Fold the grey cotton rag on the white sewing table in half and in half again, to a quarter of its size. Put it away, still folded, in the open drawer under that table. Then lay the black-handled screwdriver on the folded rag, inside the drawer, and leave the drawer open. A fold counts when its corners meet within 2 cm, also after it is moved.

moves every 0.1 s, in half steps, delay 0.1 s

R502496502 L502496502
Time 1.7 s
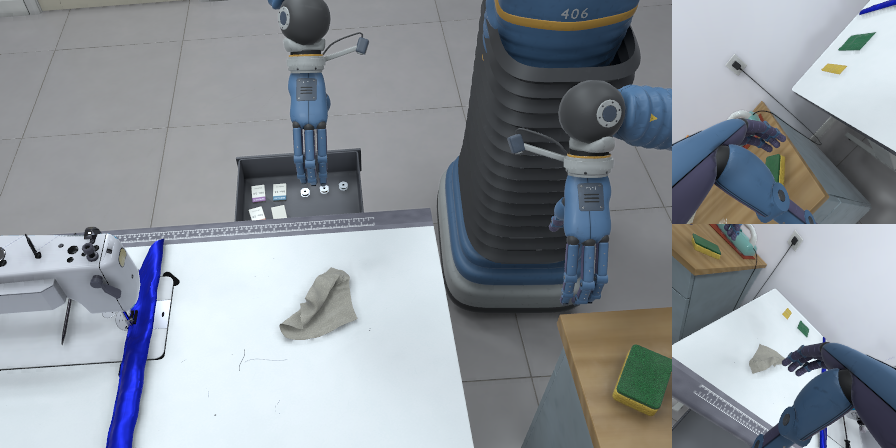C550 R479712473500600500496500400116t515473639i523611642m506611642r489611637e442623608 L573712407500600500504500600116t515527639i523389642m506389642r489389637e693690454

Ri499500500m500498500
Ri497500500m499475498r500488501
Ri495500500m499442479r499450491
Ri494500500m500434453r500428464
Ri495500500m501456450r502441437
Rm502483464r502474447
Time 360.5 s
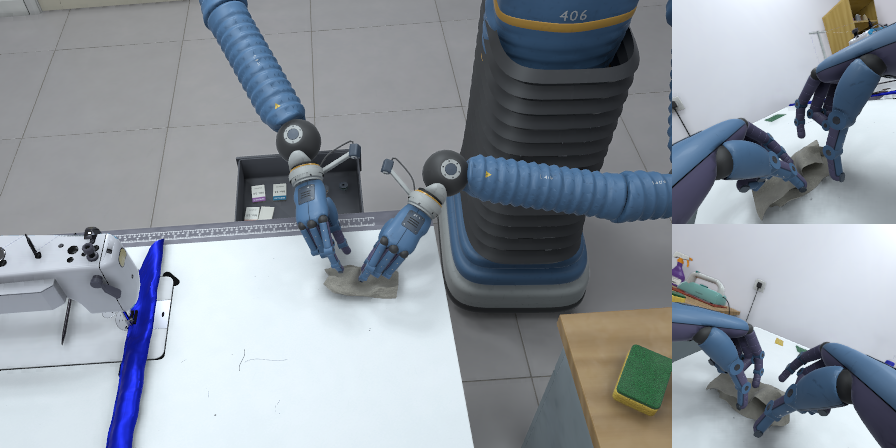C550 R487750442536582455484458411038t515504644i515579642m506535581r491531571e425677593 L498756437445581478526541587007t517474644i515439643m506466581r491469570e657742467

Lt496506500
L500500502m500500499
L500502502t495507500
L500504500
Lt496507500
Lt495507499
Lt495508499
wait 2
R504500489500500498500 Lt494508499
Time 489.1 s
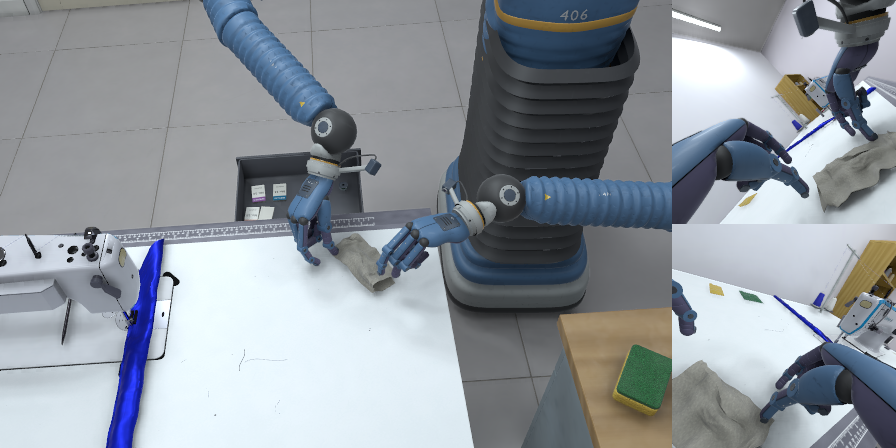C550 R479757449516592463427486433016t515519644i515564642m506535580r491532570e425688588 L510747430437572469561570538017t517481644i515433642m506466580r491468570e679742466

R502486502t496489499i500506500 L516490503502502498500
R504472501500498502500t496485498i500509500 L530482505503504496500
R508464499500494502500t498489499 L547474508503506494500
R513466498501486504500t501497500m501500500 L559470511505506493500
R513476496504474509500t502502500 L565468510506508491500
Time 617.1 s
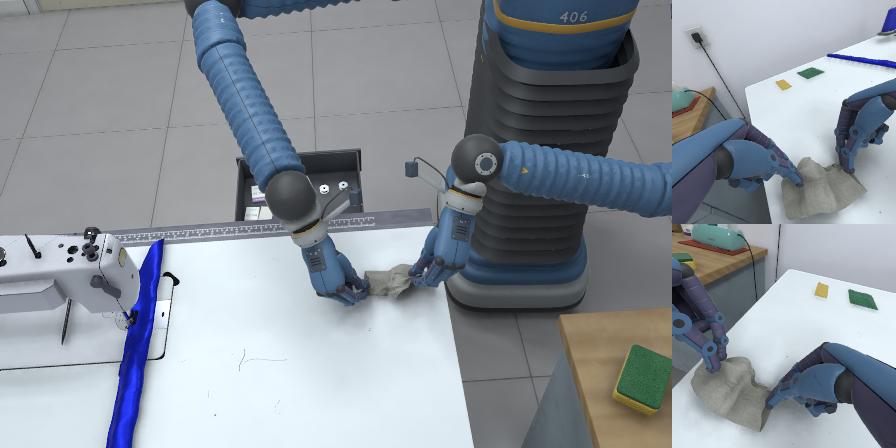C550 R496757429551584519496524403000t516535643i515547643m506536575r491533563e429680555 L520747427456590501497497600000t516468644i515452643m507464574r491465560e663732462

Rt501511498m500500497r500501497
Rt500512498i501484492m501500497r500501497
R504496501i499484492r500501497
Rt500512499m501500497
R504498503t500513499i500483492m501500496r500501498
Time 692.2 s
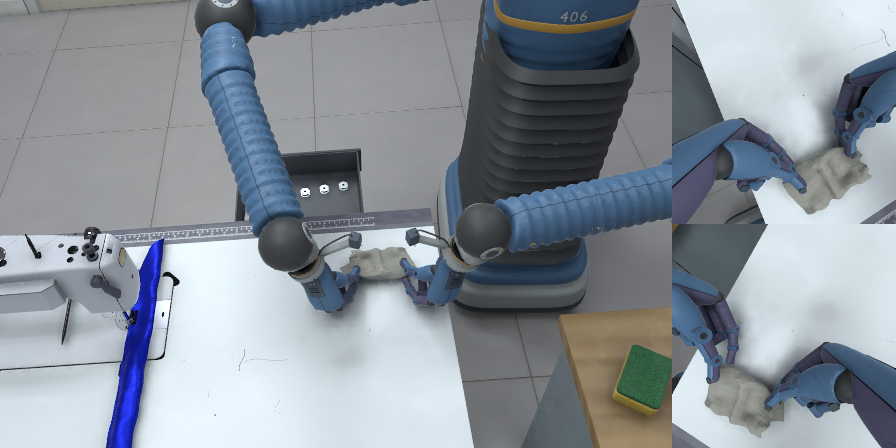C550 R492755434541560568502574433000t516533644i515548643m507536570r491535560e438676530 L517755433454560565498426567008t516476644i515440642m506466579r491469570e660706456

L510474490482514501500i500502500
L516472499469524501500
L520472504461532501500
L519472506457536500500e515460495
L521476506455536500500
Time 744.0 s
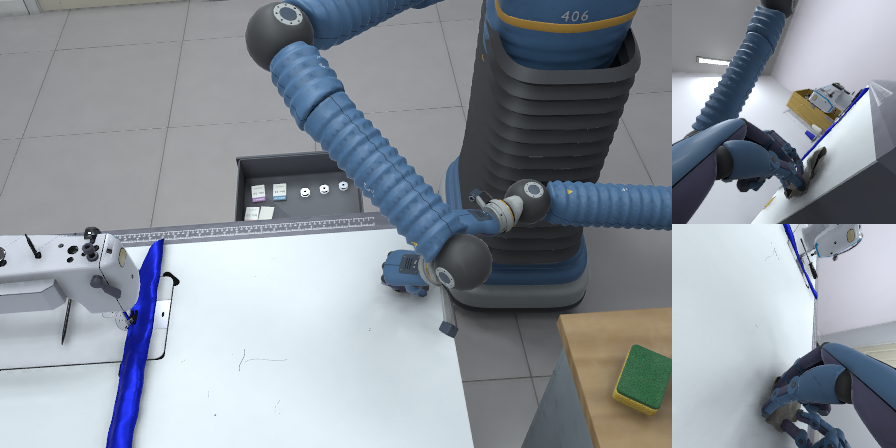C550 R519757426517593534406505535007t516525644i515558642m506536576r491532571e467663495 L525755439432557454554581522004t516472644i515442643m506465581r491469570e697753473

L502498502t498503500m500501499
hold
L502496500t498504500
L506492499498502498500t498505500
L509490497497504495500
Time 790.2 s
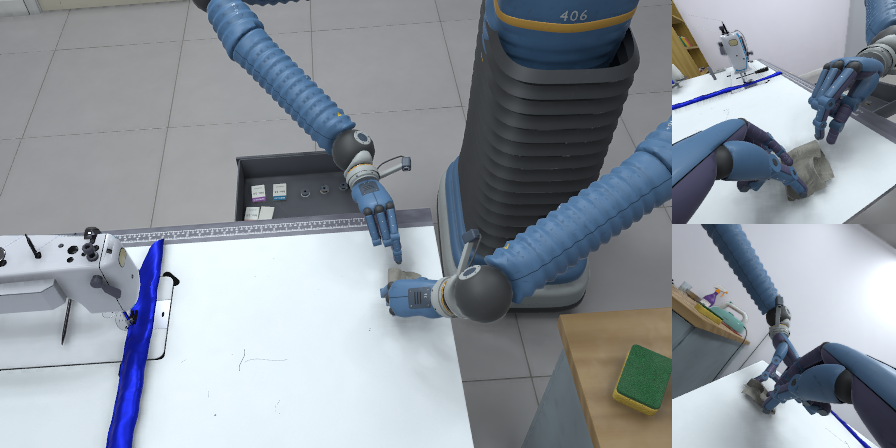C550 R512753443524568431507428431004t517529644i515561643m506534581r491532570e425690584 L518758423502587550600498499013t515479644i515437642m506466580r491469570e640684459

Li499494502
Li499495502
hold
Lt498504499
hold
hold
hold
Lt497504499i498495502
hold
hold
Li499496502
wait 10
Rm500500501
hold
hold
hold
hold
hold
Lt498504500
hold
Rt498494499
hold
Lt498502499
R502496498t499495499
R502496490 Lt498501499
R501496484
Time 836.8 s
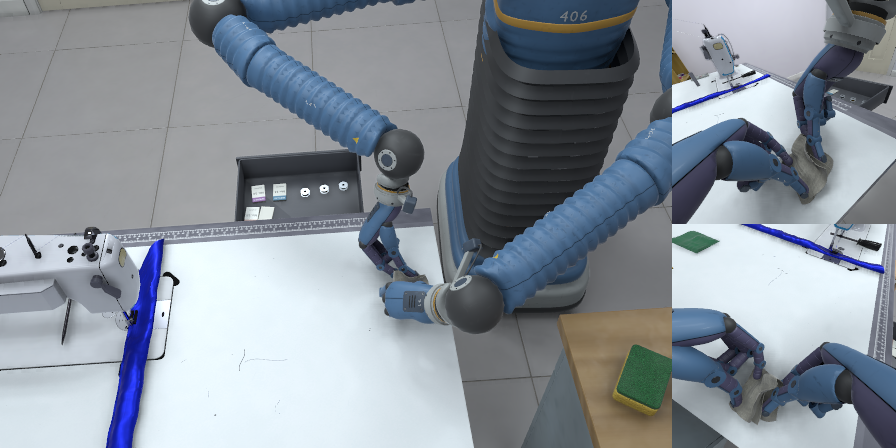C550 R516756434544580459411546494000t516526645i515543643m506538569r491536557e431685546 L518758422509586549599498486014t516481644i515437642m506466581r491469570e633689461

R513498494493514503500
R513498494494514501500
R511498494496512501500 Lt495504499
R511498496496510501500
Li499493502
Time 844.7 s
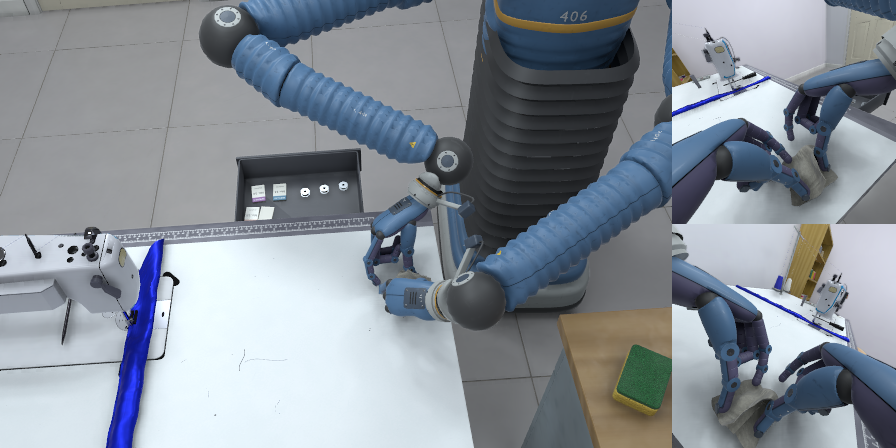C550 R512756433497590456403487480038t515503643i515579642m507534581r491532570e439684528 L518755422507587549599500486020t516484645i515432642m506466580r491469570e636691460

L511476498502490525500e551536487
L513476496502490525500
L511474498502492523500
L508480499503494519500
L506488501501496514500
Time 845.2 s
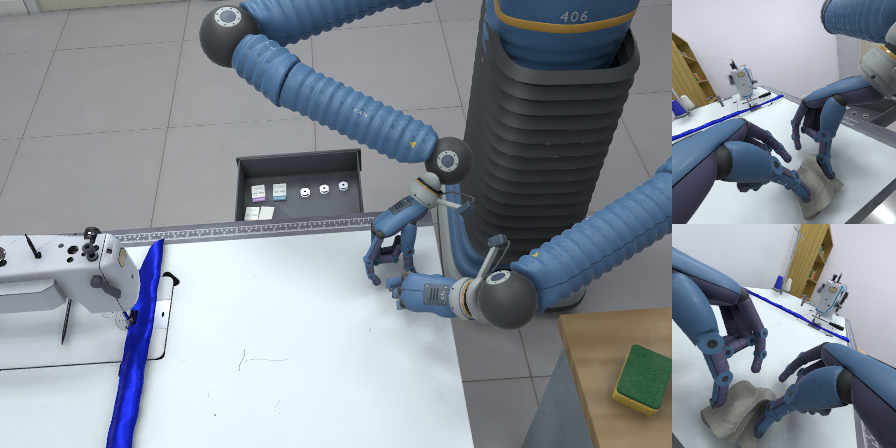C550 R512756433497590456403487480038t515503643i515579642m507534581r491532570e439684529 L519750421486585550598520494023t516486645i515431642m506466580r491469570e651697456

L504494501
hold
hold
hold
R502500502 L502502502500494502500
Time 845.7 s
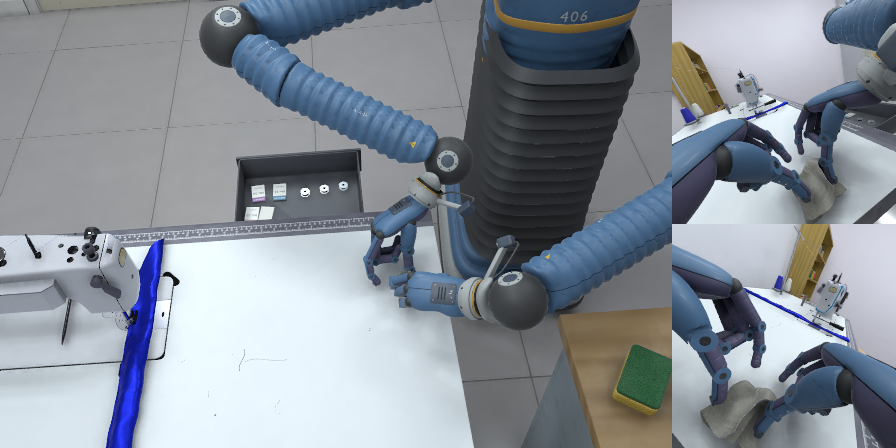C550 R512756433497590456403487480038t515503643i515579642m507534581r491532570e439684529 L519749420480584550596526496023t516486645i515431642m506466580r491469570e655699456

L503510505497490504500
L505514505497488504500
L505514507497488504500
Rt497499499 L505512507497488504500
L503508509497492504500
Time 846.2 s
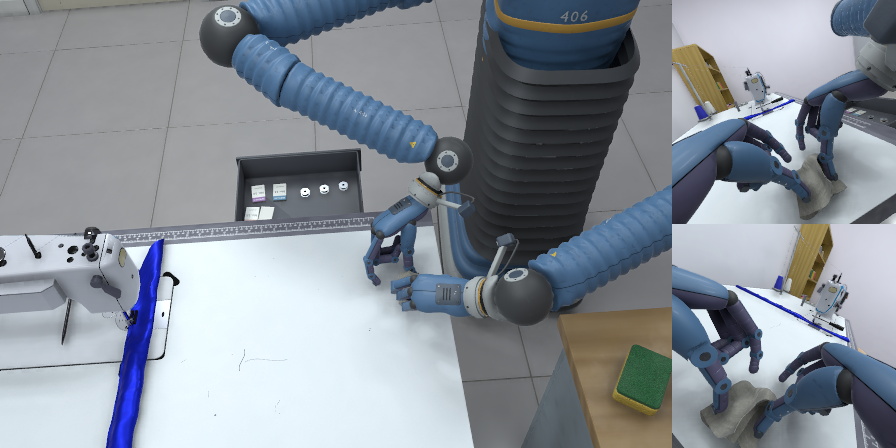C550 R512756433497590456403487480038t515503643i515579642m507534581r491532570e439684529 L520752421473584547596528504023t516486645i515431642m506466580r491469570e661701455

L501504508
L501502508500498500500
L502500511
L502498511
L502498513
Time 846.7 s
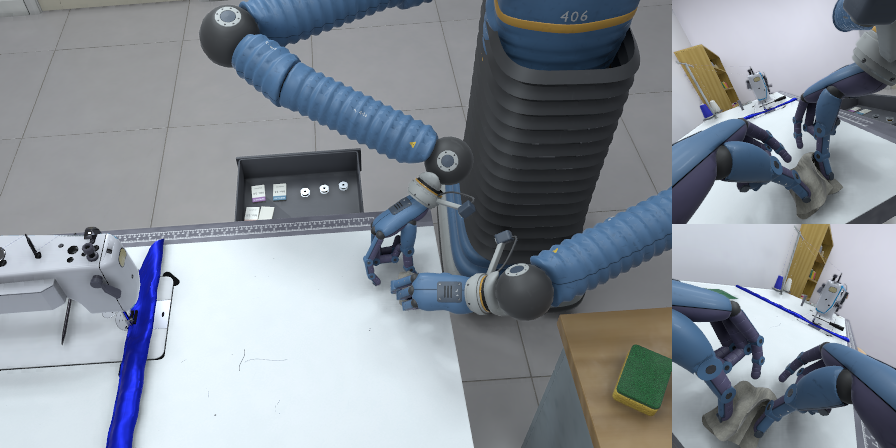C550 R512756433497590456403487480038t515504643i515579642m507534581r491532570e439684529 L519754423471584545595529507023t516486645i515431642m506466580r491469570e664702454

L500498512
L500498510
L500498510
L502498511
L502500511t498501500
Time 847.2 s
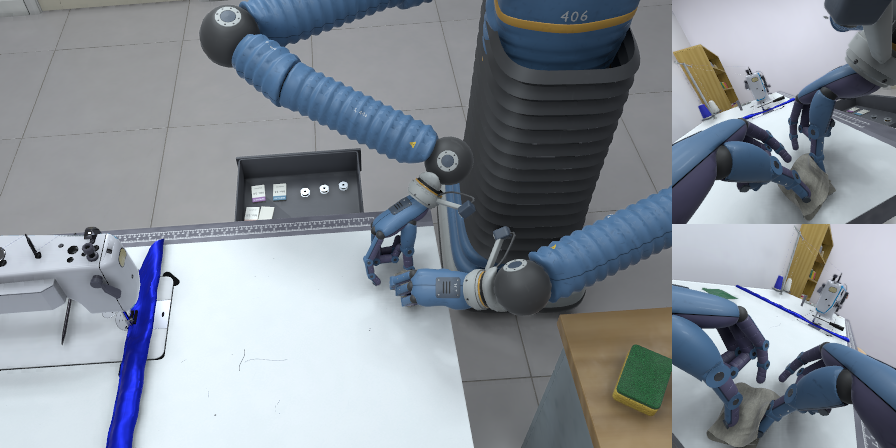C550 R512756433497590456403487480038t515504643i515579642m507534581r491532570e439684529 L519754425471584545595529507023t516486645i515431642m506466580r491469570e665701454

L503500509t498501499
L501502506
Lt498501499
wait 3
L502500502t497503500
L501500504t497503499
L501502504
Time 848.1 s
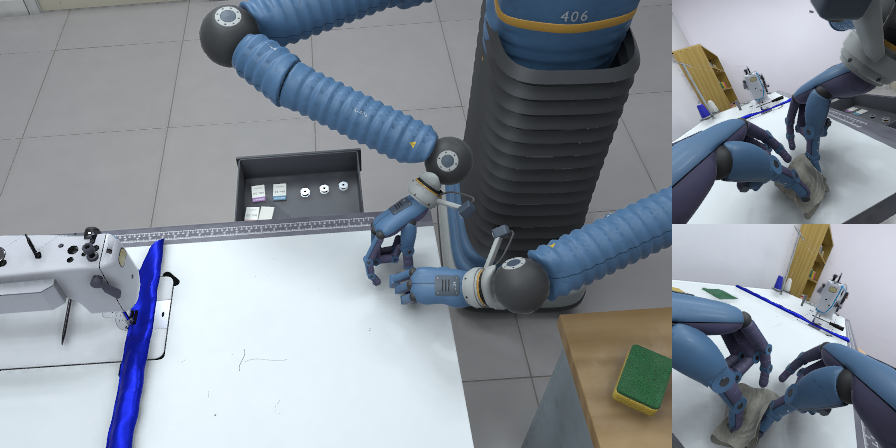C550 R512756434497590456403487480038t515504643i515579642m507534581r491532570e439684529 L519755426471584545595529507022t516485644i515431642m506466580r491469570e666702454

Lt497503499
hold
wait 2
R501494504 L501502504t497504499
R501490508 Lt496505499
R501488514 L501504504
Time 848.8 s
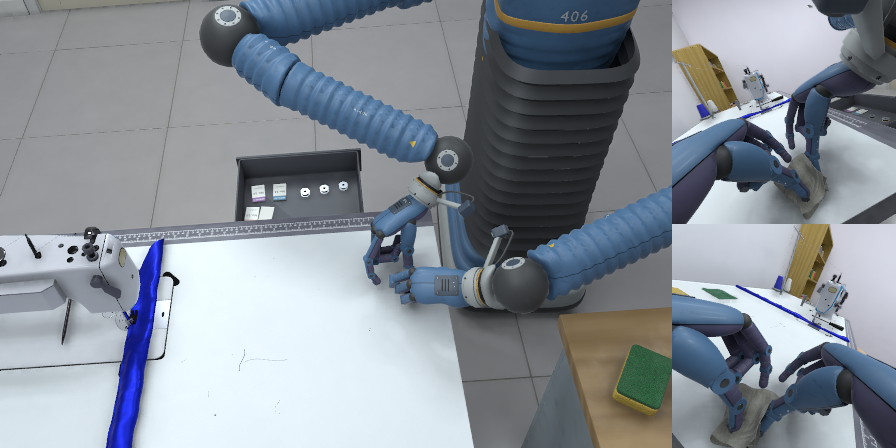C550 R512756434497590456403487480038t514504643i515579642m507534581r491532570e439684529 L519756427471584545595529507022t515485644i515431642m506466580r491469570e666702454

R500488520t499499500
R500488524t500499500 Lt496505499
R501490527
R500492522500498502500 L502502502
R501492518501494504500 L502504502
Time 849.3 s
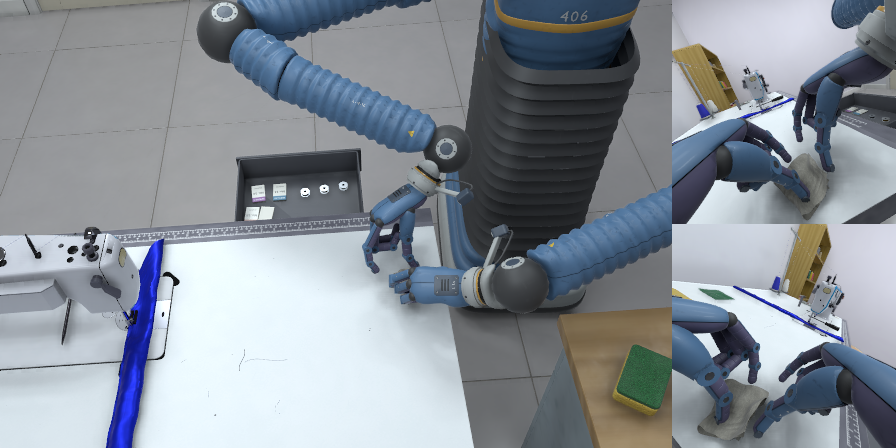C550 R512754439496590456403486480038t515503643i515579642m507534581r491532570e437684532 L519755427471584545596529507022t515486644i515431642m506466580r491469570e666702454

R502490513502486511500 L501504504t496505499
R503490509503480517500
R503492507502476521500e494494509
R503492507502472523500e496488509 Lt496505499
R503490509504470523500e493494517
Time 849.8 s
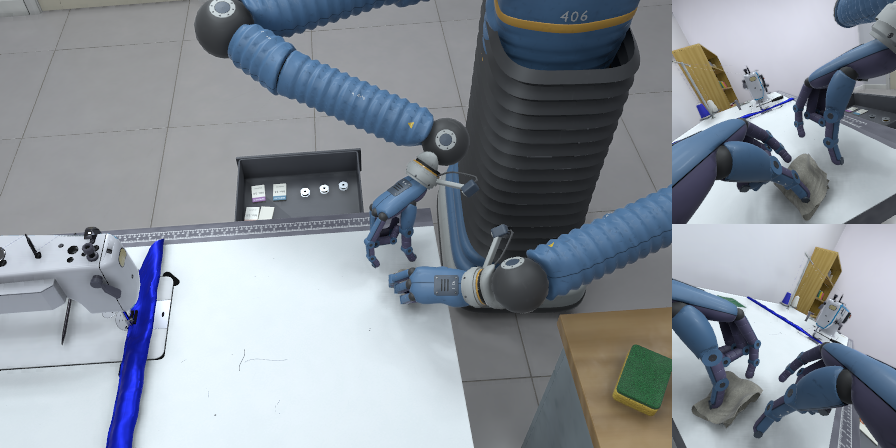C550 R511753442492590457410474464038t515503643i515579642m507534581r491532570e436684535 L519755427471584545596529507023t515486644i515431642m506466580r491469570e666702454

R503490509504470523500e493496519
R503492509504470523500e492500521
R503490507502474521500e493502519 Lt496506499
R503492505501480516500e493502515
R503496505502486511500e494502513
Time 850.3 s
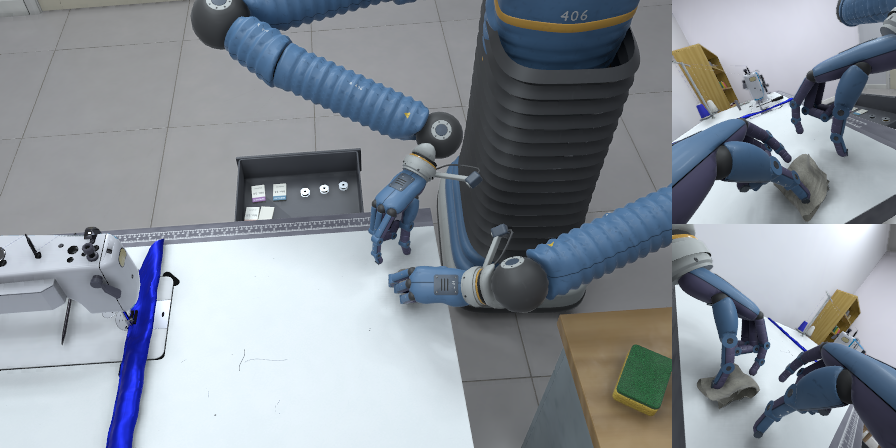C550 R511751444484589457429459442038t515503643i515579642m507534581r491532570e434682540 L519756427471584545595529507023t515487644i515431642m506466580r491469570e666702454

R502494502 Lt495505499
R502496502500498502500
hold
R502496500
hold
R502494500499504496500
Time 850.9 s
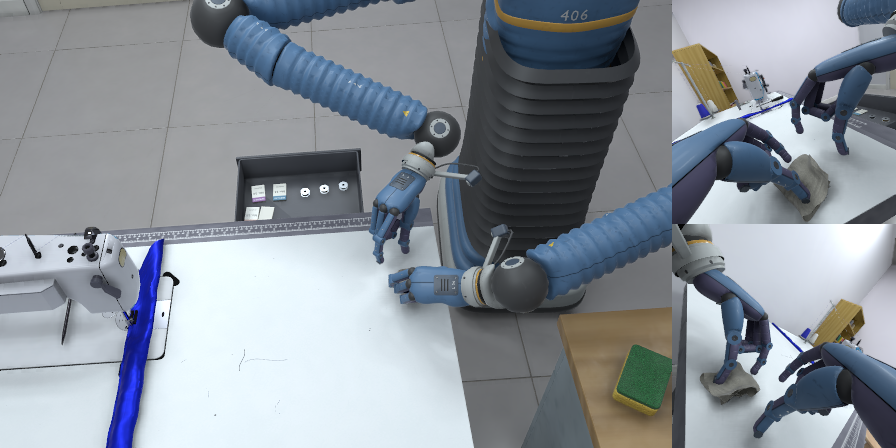C550 R511751444483588457434457438038t515503643i515579642m507534581r491532570e433682541 L519755427471584545596529507023t515487644i515431642m506466580r491469570e665702454

R502492498499510492500
R503490496499518486500
R503490494497524481500
R503490492496526479500
R503490492496528477500e505498483
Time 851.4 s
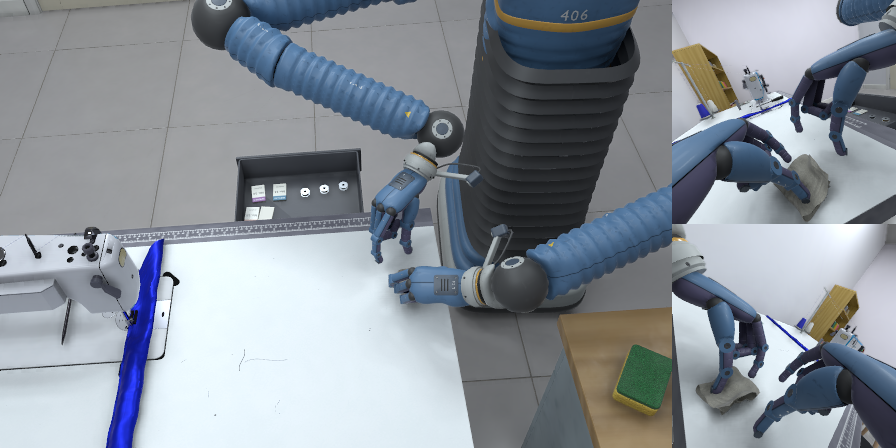C550 R512750443487589457423464448038t515503643i515579642m507534581r491532570e434682539 L519755427471584545596529507023t515487644i515431642m506466580r491469570e665701454

R503490492498528477500e505496483
R503490492498528477500e505500485
R503492492497524481500e504502487
R501496492497520485500e504502489
R504496489498516489500
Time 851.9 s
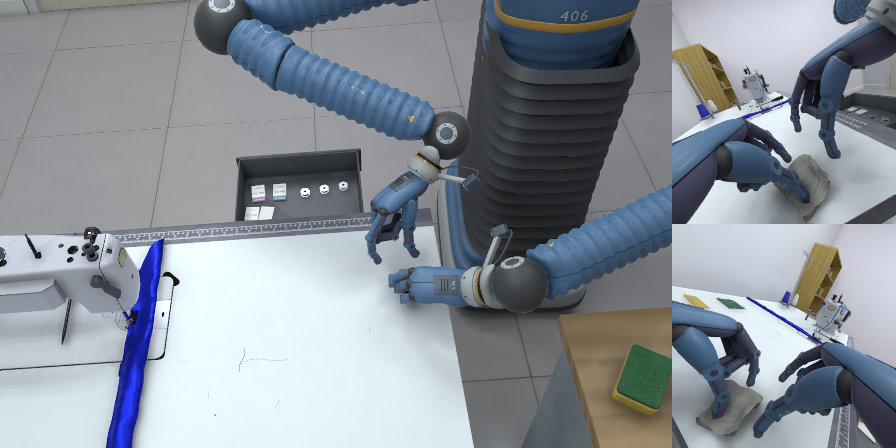C550 R512749440495590457407480470038t515503643i515579642m507534581r491532570e436682535 L519755427471584545596529507023t515487644i515431642m506466580r491469570e666702454

R505498483497514493500
R506502481497512495500
R503504482497512495500 Lt496504499
R501506484497510495500
R502506488497508495500
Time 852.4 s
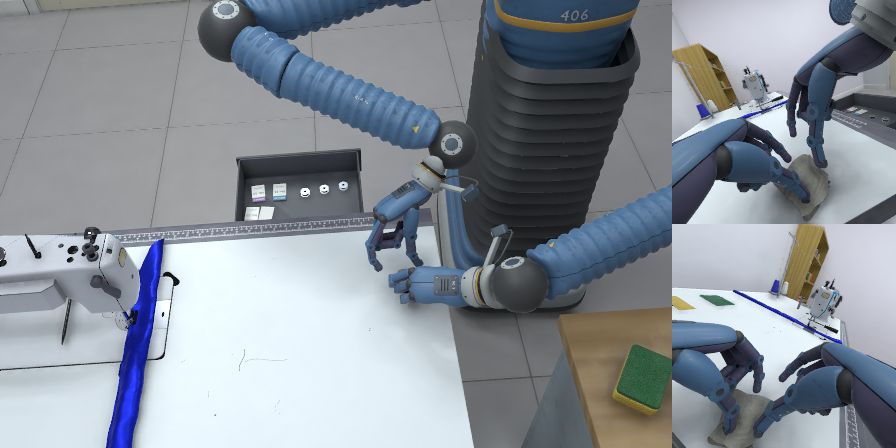C550 R513749436496589455402486483038t515503643i515579642m507534581r491532570e438682530 L519755427471584546596529507023t515486644i515431642m506466580r491469570e665701454

R503506492
R501508496
R500510498
R500510500
R502510500
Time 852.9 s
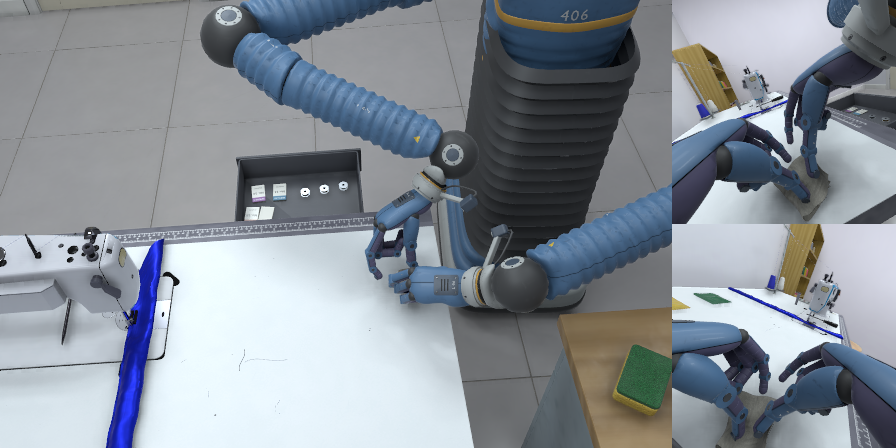C550 R513752433496589454402488486038t515503643i515579642m507534581r491532570e439684528 L519755427471584545596529507023t515486644i515431642m506466580r491469570e665701454

R502510500
R500508498
R498508500
R496504501e500498500
R493500503t499501500
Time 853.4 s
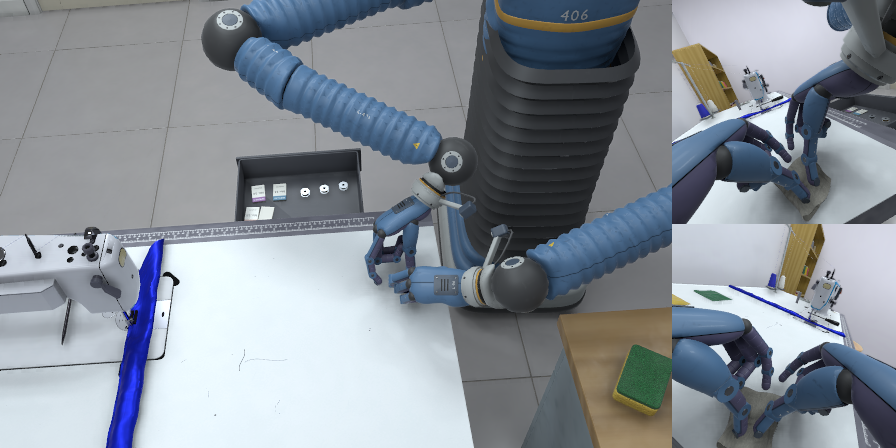C550 R513756433496589454402488486038t515503643i515579642m507534581r491532570e440685527 L519755427471584545596529507023t515486644i515431642m506466580r491469570e665701454

R491500503 Lt495504499
R489500504
R489500504
R491500504t498502500 Lt495504498
R491498504t497502500
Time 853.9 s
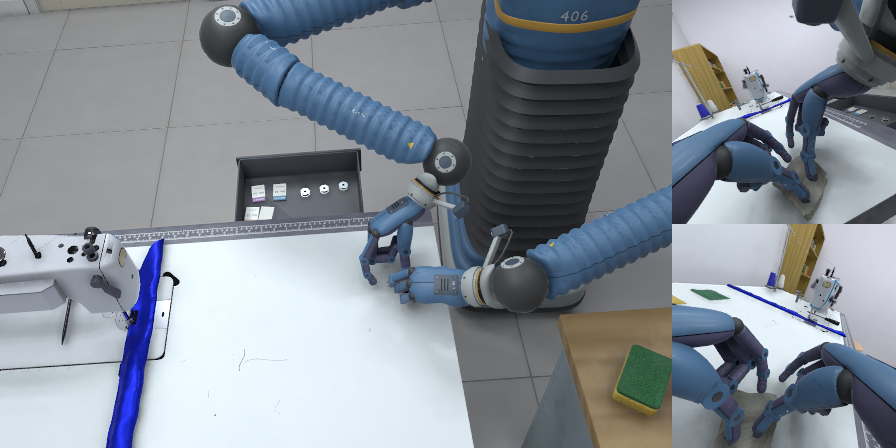C550 R510756433496588454402489486039t516503643i515579642m507534581r491532570e438685530 L519755427471584545596529507023t515486644i515431642m506466580r491469570e666702454

R489498504
R489500504 L502504502
R489500504t497502500 Lt495506498
R489500504
R491498504
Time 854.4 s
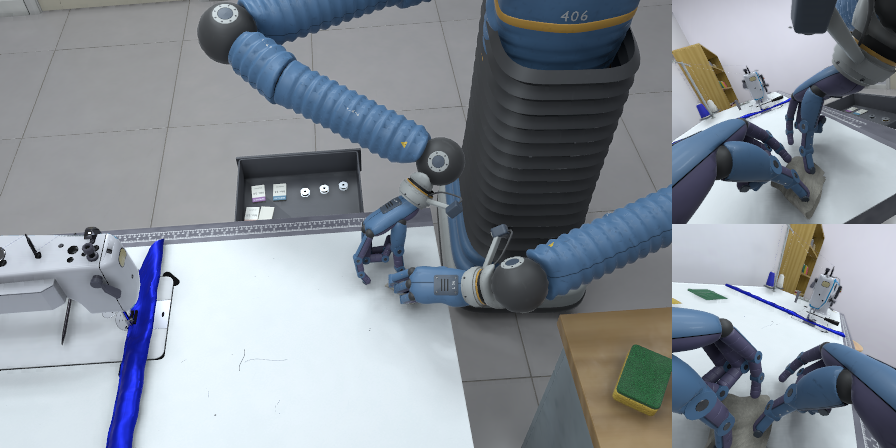C550 R507756434496588454402489486038t516503643i515579642m507534581r491532570e437685532 L519756427471584545596529507022t515485644i515431642m506465580r491469570e666702454

R491498504t496502500 Lt495507498
R491498504
R491498504t497501500
R491498504 Lt495508498
R491498503
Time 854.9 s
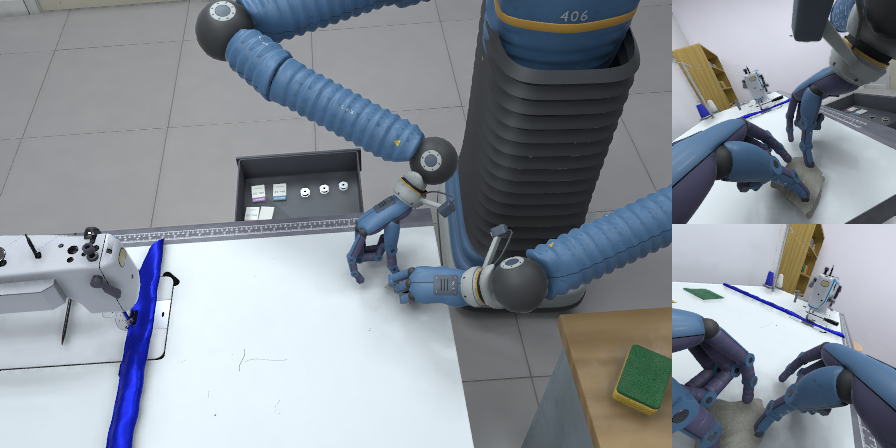C550 R504757435496589454402489486038t515504643i515579642m507534581r491532570e436685535 L519756427471584545596529507022t515485644i515431642m506465580r491469570e665702454

R491498503 L502506502
R493498503
R493498503 Lt494508498
R493498503
R491498504
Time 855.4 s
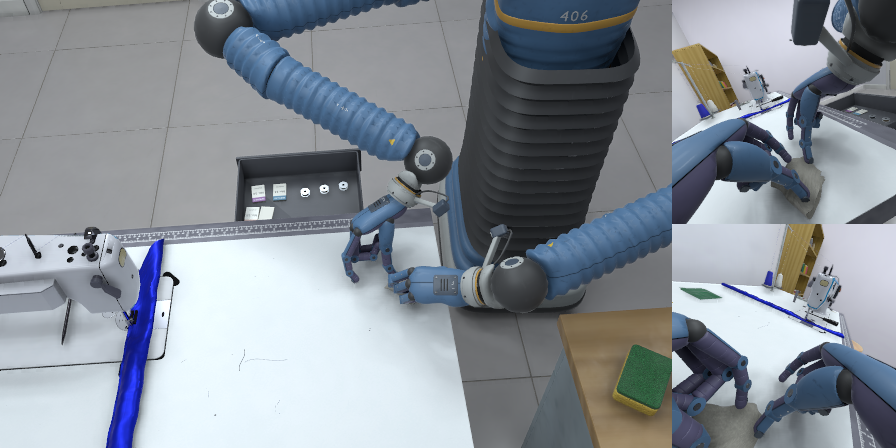C550 R502757435496589454402489486038t515503643i515579642m507534581r491532570e435686538 L519756427471584545596529507022t515485644i515431642m506465580r491469570e665702454

R491498504
R491498503 Lt494509498
R493498503t498501500
R493498503t499501500 L504504503
hold
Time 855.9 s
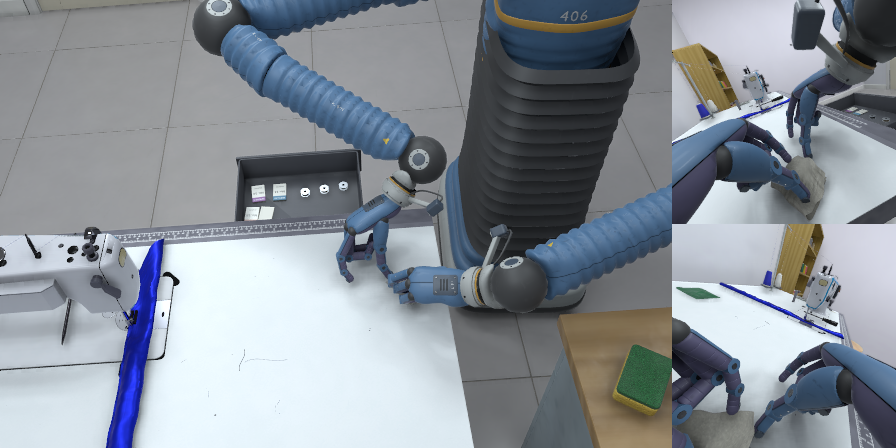C550 R499757436496589454402489486038t514504643i515579642m507534581r491532570e434686540 L518756427471584546596529507023t515486644i515431642m506466580r491469570e665702454

hold
hold
R503492507496500501500e497496504
R504488513492500501500e496496509 Lt495506498
R505482515492500501500
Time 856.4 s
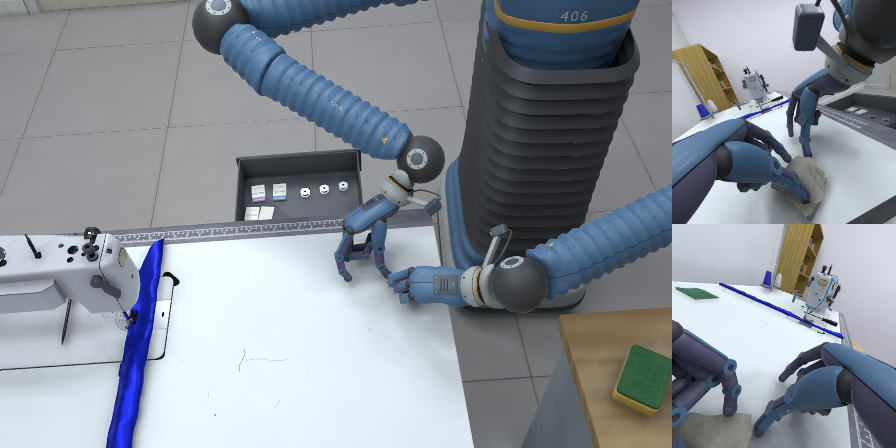C550 R499757437496588453402488486038t515504643i515579642m507534581r491532570e433686541 L519755427471584545596529507024t515487644i515431642m506466581r491469570e665702454

R508478512494500501500t500499500
R513474506
R516472499
R522478492
R526488488
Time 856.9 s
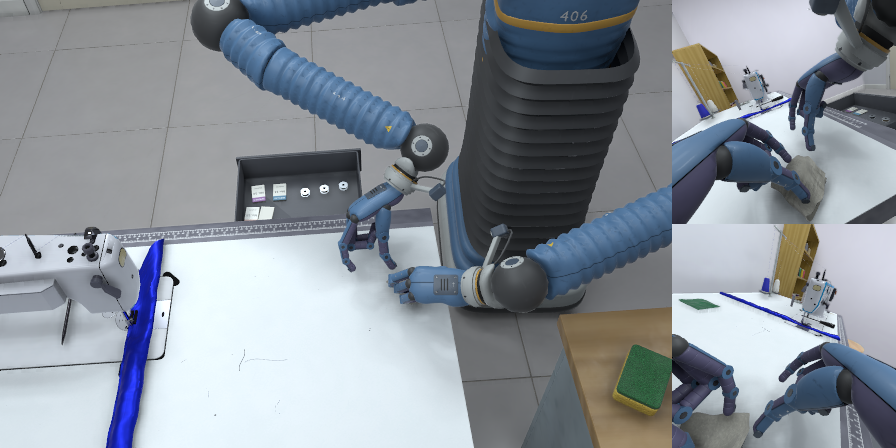C550 R501752438496586449402488487038t516503643i515579642m507534581r491532570e433685542 L519755427471584545596529507024t515487644i515431642m506466581r491469570e666702454

R527496485
R528502483
R523504486
R516506489e513498474 Lt495506498
R509508494 Lt494506498
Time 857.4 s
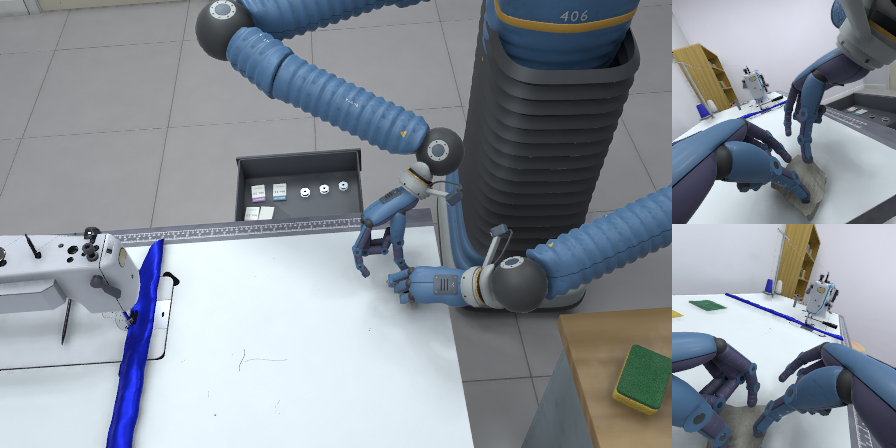C550 R508751434496586449402487487038t516503643i515579642m507534581r491532570e436685534 L519755427471584545596529507024t515487644i515431642m506466581r491469570e665702454

R505508495
R503508496
R503510496
R503510496 Lt495505499
R500510498
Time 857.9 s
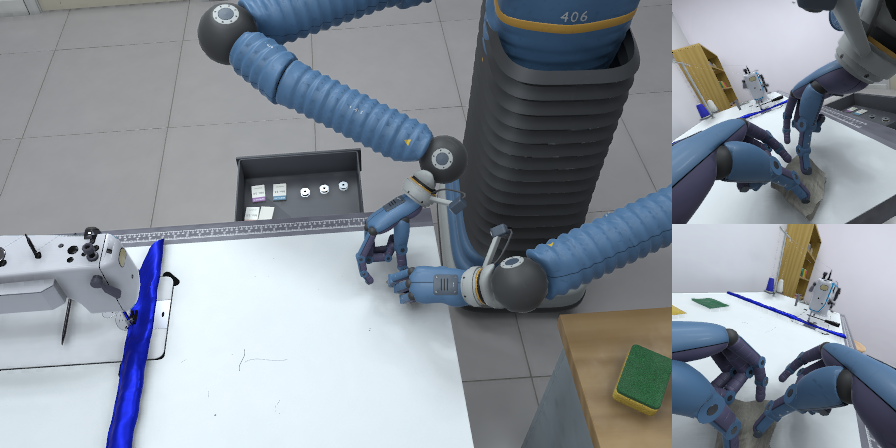C550 R509755432496586449402488487038t516503643i515579642m507534581r491532570e438685531 L519755427471584545596529507024t515487644i515431642m506466581r491469570e666702454

R498506500
R494502501
R492502501t498501500
R490500500t498502500 Lt495505498
R487500502t497503500
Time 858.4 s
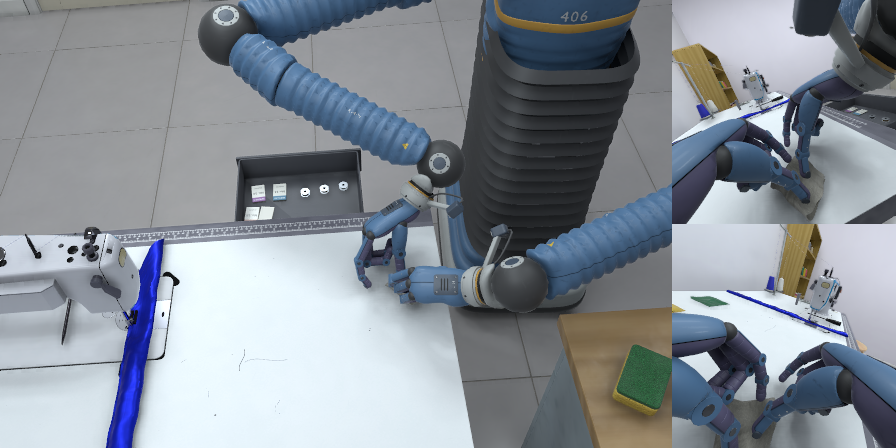C550 R508756432496586449402488487040t517502643i515579642m507534581r491532570e437686532 L519755427471584545596529507024t515487644i515431642m506466581r491469570e666702454

R487500502
R489500502t496503500
R489500502
R487500502
R487502502t495503500
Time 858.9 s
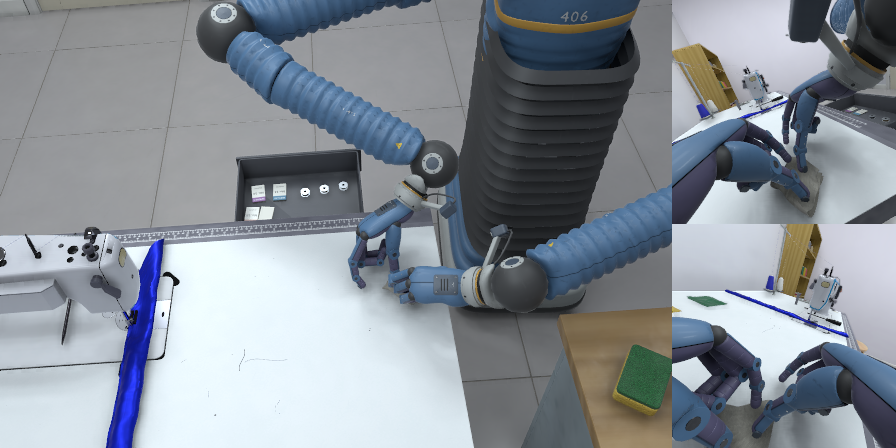C550 R505756432497586449402488487039t517502643i515579642m507534581r491532570e436686534 L519756427471584545596529507022t515485644i515431642m506465580r491469570e665702454

R487502502t495503500 Lt494507498
R489500502 L504506503
R489500502
R489500502t495504500 Lt495508498
R489500502
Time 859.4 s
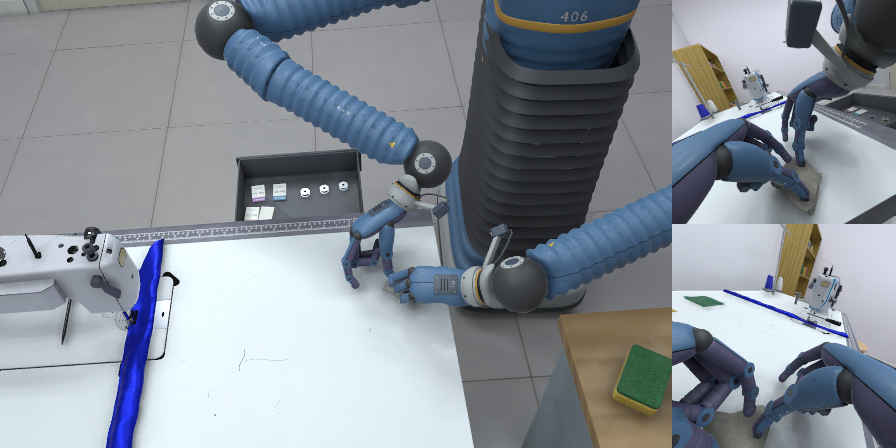C550 R502757432497586449402488487039t516502643i515579642m507534581r491532570e435686537 L519756427471584545595529507022t515485644i515431642m506465580r491469570e666702454

R491500503e500496502
R491500503t496504500 Lt495509498
R489500502 Lt494509498
R489502502 L502506502
R489500502 Lt495510498
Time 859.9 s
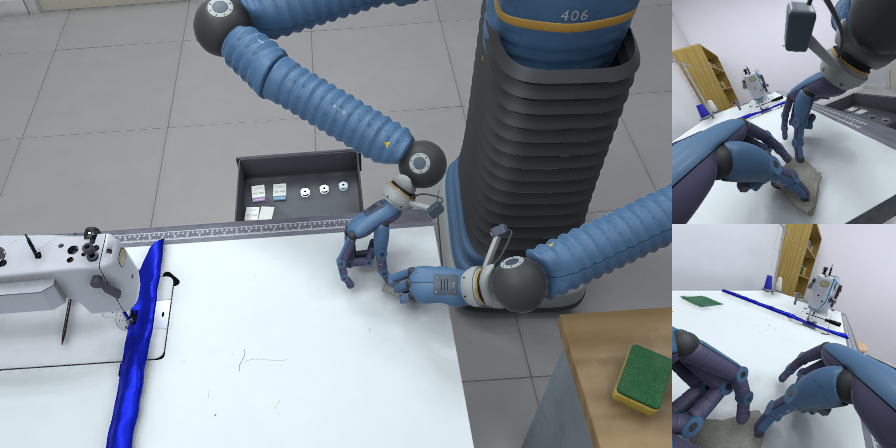C550 R500757432497586449402488487038t515504643i515579642m507534581r491532570e434686539 L519756427471584545595529507022t515485644i515431642m506465580r491469570e665702454

hold
R496500501
hold
hold
R500494502t495504500
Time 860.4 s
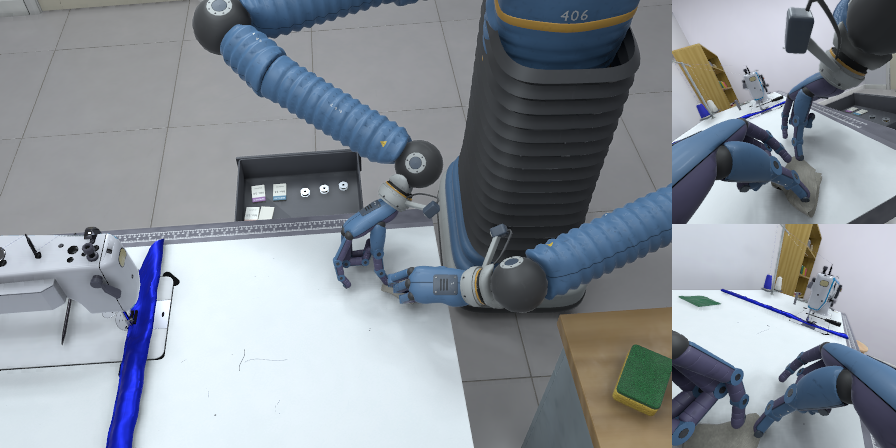C550 R498757433497586449402488487038t515504643i515579642m507534581r491532570e434686540 L518756427471584545595529507023t515486644i515431642m506465580r491469570e665702454

R499486504
R501482506499498504500 Lt494510498
R503478507501494506500t500499500m500499500
R504476511504486511500t501498500
R503474515505476517500t501498500
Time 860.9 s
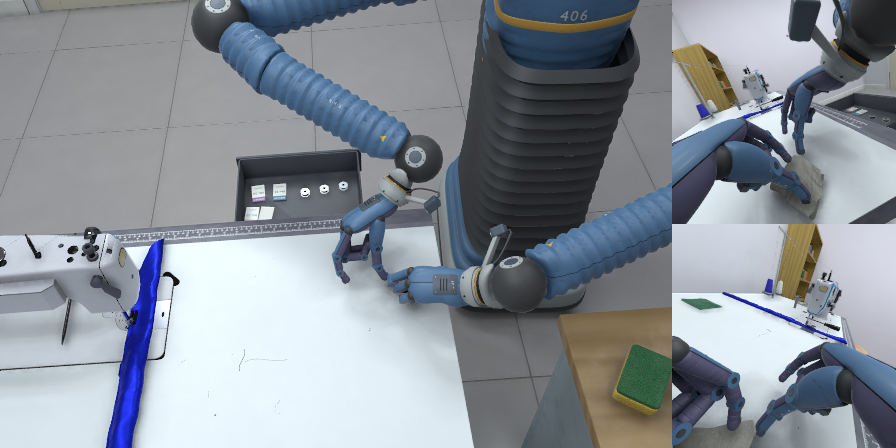C550 R498754434495586449402485484037t514505643i515579642m506535581r491532570e433685542 L518755427471584545596529507025t515488644i515431642m506466581r491469570e665702454

R504474521504468521500t501499500 L504506503t495507498
R504476523504464525500
R506484521503462531500e487496536
R507492519498462536500 Lt495506498
R507496518495462538500
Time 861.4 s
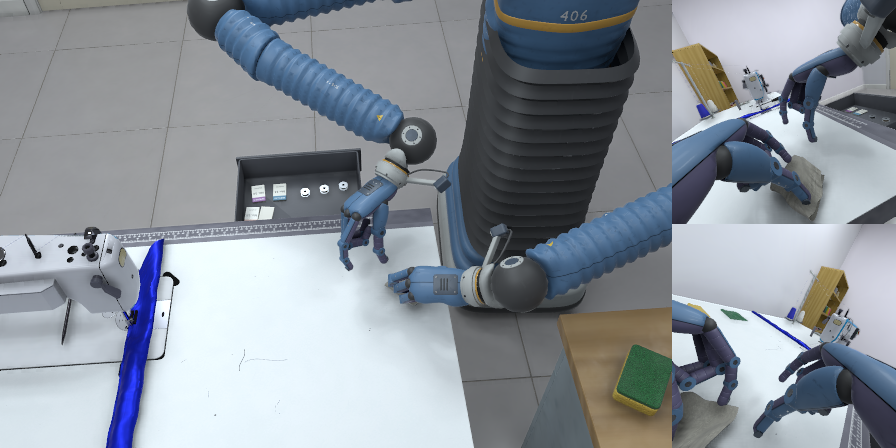C550 R499749439490586451418465454038t515503643i515579642m506534581r491532570e430684550 L519755427471584545596529507025t515488644i515431642m506466581r491469570e665702454

R507502519495460538500 L504504503t495505498
R507502519494460535500
R506502521494462535500
R505500519496462536500 L502506502
R505502517496466532500
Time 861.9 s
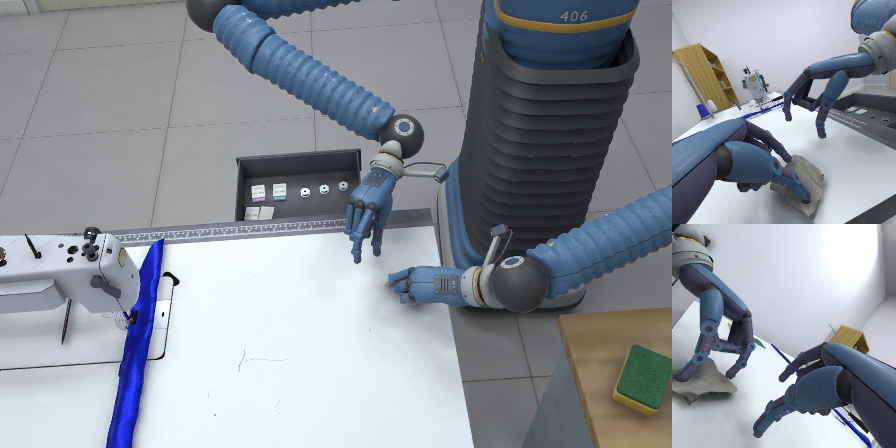C550 R499749443481579441456440434038t515503643i515579642m506534581r491532570e427687562 L519755427471584545596529507024t515487644i515431642m506466581r491469570e666702454

R504502513496474524500 L502504502t494505498
R502500511497482516500
R501498506499490508500
hold
hold
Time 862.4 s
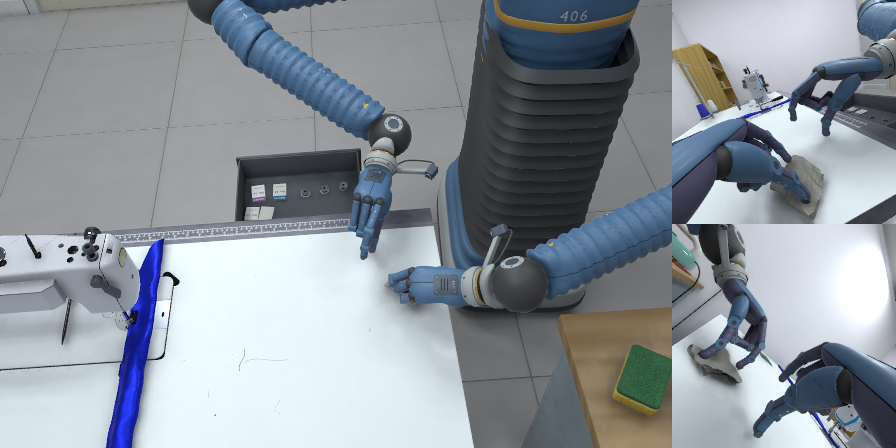C550 R500750445479574436479433429038t515503643i515579642m506534581r491532570e426689572 L519755427471584545596529507024t515487644i515431642m506466581r491469570e666702454

R503496496503506494500t499501500i500498500 Lt495504499
R501494494508512487500t499505501i500494500
R502492490514520480500t499508501
R500492488517526475500t500504500i500494499e506484456
R501492484520530469500t499503500i500495500e509478449 Lt495503499
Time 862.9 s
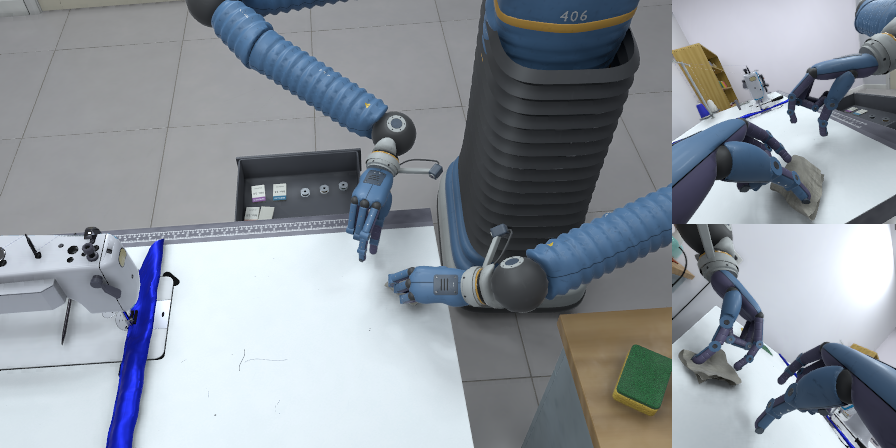C550 R500750444481581444464441428031t515508644i515573642m506535581r491532570e426688568 L519755427471584545596529507024t515488644i515431642m506466581r491469570e665702454

R499490484522532467500t499504500
R499490484524532468500
R497492483524532468500t499505500 Lt495502499
R497492483524532468500i500496499m500499499r500500499
R497494483524532468500t499501500i500500499m500499500r500500501
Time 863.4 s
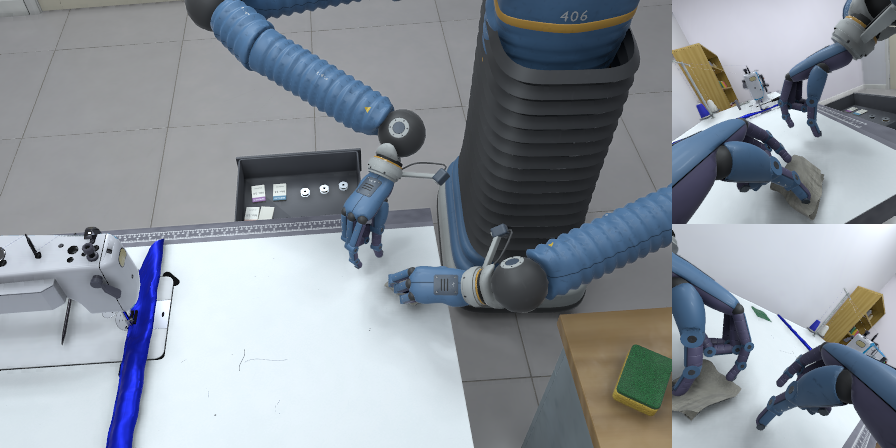C550 R499749440495594466430472434026t516511644i515569642m506536580r491532570e428683557 L519755427471584546596529507024t515487644i515431642m506466581r491469570e666702454

R497494485524534468500t499502500i500501500r500500501 Lt494502499
R499496486522532467500e510482467
R501498484521532465500
R501500484519530465500
R505504485515528462500 L502504502
